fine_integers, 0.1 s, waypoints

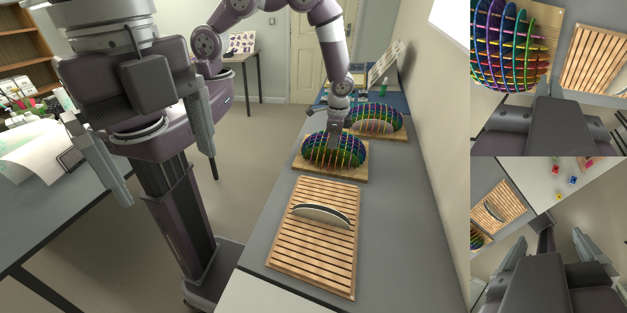R 290 -352 476, 0 0 -100, -43 -90 0, 94. L 463 245 146, 0 1 -100, -6 -100 -1, 10. Base. Camera 451 -490 613, -39 72 -58, 91 39 -13
28979,-35203,47648,-30643,6868,78,9400,46314,24486,14623,-31286,982,-22,951,0,0,0

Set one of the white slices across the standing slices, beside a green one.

29038,-35250,47662,-30625,6863,78,9400,46258,16937,14593,-31361,991,-65,976,76,-11,-6
